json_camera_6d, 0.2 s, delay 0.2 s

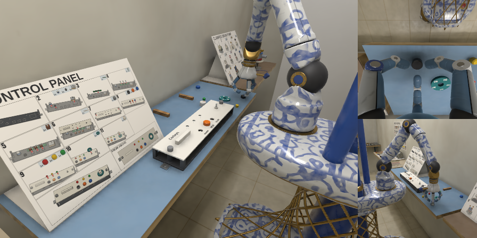R 335 -127 1120, -3 88 47, -87 21 -44, 35, tips 0 -25 132, 22 12 132, -22 13 132. Base. Camera 433, 3 -88 -48
{"arm": {"position": [0.335, -0.127, 1.120], "rotation": [0.489, 0.428, -0.760, -0.872, 0.208, -0.443], "gripper": 0.035, "thumb": [0.000, -0.025, 0.132], "index": [0.022, 0.012, 0.132], "middle": [-0.022, 0.013, 0.132]}, "base": [0.000, 0.000, 0.000]}

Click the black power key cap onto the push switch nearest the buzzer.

{"arm": {"position": [0.335, -0.112, 1.130], "rotation": [0.489, 0.429, -0.759, -0.872, 0.209, -0.443], "gripper": 0.034, "thumb": [0.000, -0.025, 0.133], "index": [0.022, 0.012, 0.133], "middle": [-0.022, 0.013, 0.133]}, "base": [0.000, 0.000, 0.000]}
